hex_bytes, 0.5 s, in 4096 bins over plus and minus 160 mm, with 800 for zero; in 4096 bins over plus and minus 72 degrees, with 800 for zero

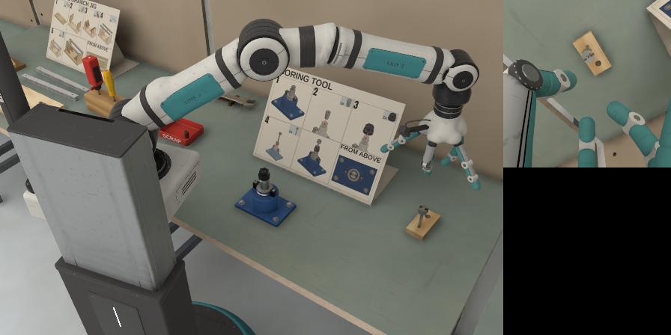R 398 801 940, -1 100 0, 63 0 78, 43, tips 0 -30 146, 113 -37 129, 17 24 146, -18 24 146, -113 -36 129. Base. Camera 1864, -3 64 76, 100 5 0

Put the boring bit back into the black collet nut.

7F77F8BAB7F97FD7FFB9B800800800800800800800800800800800800800800800800800800
